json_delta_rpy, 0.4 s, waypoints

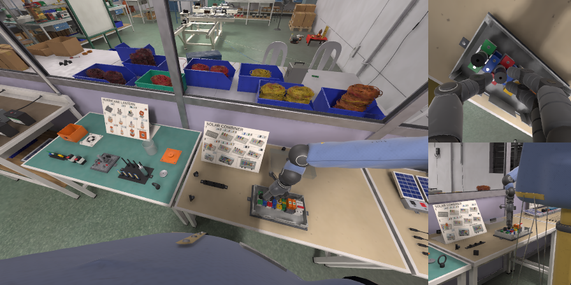R 481 -232 98, 0 -1 -100, 57 -82 0, 24, tips 0 -24 176, 15 23 178, -15 23 178. Base. Camera 131 12 906, 62 16 -77, 24 -97 -1

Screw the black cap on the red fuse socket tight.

{"arm": {"position": {"x": -0.5, "y": 0.4, "z": -6.2}, "rotation": {"roll": 0.1, "pitch": 0.1, "yaw": 15.3}, "grip": 0.10, "thumb": {"thumb_x": 0.0, "thumb_y": 4.0, "thumb_z": 0.0}, "index": {"index_x": 0.0, "index_y": -4.0, "index_z": 0.0}, "middle": {"middle_x": 0.0, "middle_y": -5.0, "middle_z": 0.0}}}
